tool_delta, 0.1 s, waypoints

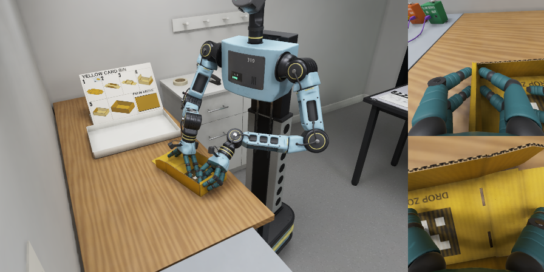R -127 750 1019, -26 95 -16, -55 0 84, 112, tips 19 -95 113, 19 95 113, -19 94 113, -19 -95 113. L -26 711 856, -57 53 -63, -69 12 72, 9, tips 19 12 130, 19 -13 130, -19 -11 129, -19 14 130. Base. Camera 753, -2 50 86, 100 4 0

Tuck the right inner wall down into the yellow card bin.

R500500502500501499500i500500500m500502498r500500500 L499500501501502500497t500499500i500504499m500501500r500496499 B500500500
